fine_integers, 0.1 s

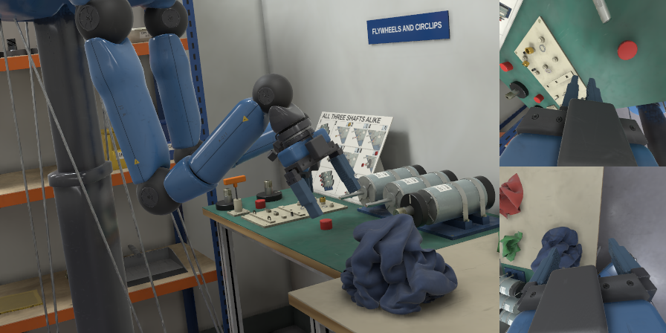R 506 -306 259, 43 -9 -90, -65 -72 -24, 94. L 375 453 100, 0 32 -95, -15 -94 -31, 19. Camera 595 -1547 562, -19 97 -18, 98 17 -11
50621,-30608,25883,-27585,11370,-6795,9400,37521,45301,10048,-28119,2099,309,1891

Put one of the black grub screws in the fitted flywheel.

50626,-30619,25888,-27589,11376,-6799,9400,34810,48280,9259,-29266,-2847,-300,1891
